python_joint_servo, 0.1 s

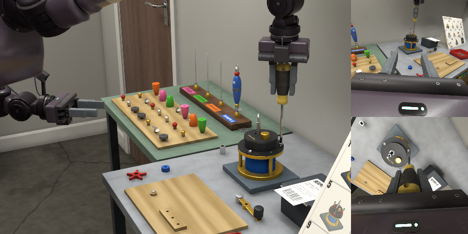R joints 126 58 -141 71 -77 24 -107, 505 -512 244, 0 0 -100, 41 -91 0, 33. L joints -28 31 -38 121 -13 11 1, 296 -77 162, 50 -87 0, -87 -50 0, 49. Torso joints 784. Base. Camera -629 -1207 693, 69 63 -36, 67 -75 -4
right.servo_j([2.200, 1.012, -2.466, 1.236, -1.348, 0.412, -1.865])
right.gripper.move(0.033)
left.servo_j([-0.488, 0.540, -0.660, 2.106, -0.225, 0.192, 0.025])
left.gripper.move(0.049)
torso.move(0.784)
base.move(0.000, 0.000, 0.000)

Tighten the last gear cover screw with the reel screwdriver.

right.servo_j([2.160, 0.971, -2.453, 1.193, -1.336, 0.437, -2.327])
right.gripper.move(0.000)
left.servo_j([-0.487, 0.539, -0.661, 2.101, -0.226, 0.195, 0.024])
torso.move(0.785)
